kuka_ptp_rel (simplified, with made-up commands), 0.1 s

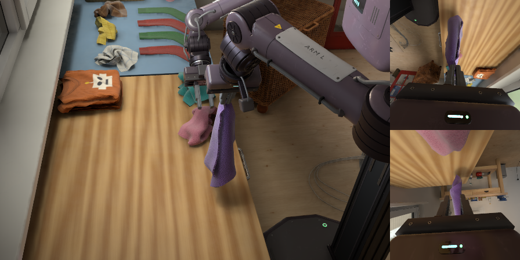R joints 30 47 -47 63 -70 31 -5, 450 -200 919, 0 86 -50, -100 0 0, 26. L joints 78 44 -77 109 -72 5 64, 449 45 1121, 0 -46 -89, 100 0 0, 3. Torso joints 888. Base. Camera 645 842 1717, -12 -75 -65, -99 13 3

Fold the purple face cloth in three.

L: GRIP(0.4)
